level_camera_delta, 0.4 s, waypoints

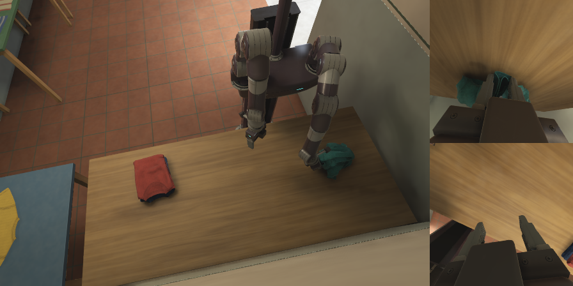R 125 1013 499, 8 100 -6, -64 0 -77, 70. L 487 1249 455, 52 85 10, -20 1 98, 32. Base. Camera 2073, -7 90 44, 100 7 0

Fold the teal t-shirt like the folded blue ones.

R500500500 L500500499500500501486 B500500500
